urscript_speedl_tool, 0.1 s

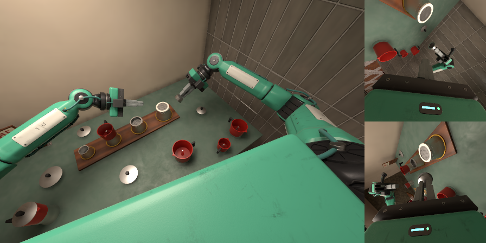R 6 503 517, -70 65 -28, 67 74 6, 7. L -185 461 414, 83 45 32, 12 -71 69, 0. Base. Camera 719, 0 82 57, 100 0 0

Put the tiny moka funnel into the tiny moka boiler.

speedl(in_tool([-0.135, -0.224, 0.135, 0.92, -0.16, -0.03]), a=5) # right
rq_move(255) # right
speedl(in_tool([-0.119, 0.017, -0.156, -0.84, -0.63, -0.01]), a=5) # left
rq_move(255) # left
set_base([0.000, 0.000, 0.00])
